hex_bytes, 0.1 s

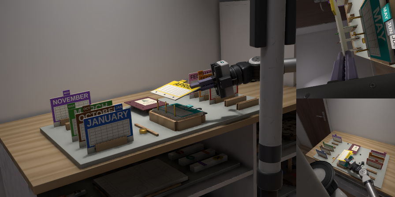R 127 285 1167, -97 18 -14, 17 98 11, 2. Base. Camera 418, -2 26 97, 100 8 0

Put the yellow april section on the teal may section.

80080A806800800800FF7800800800
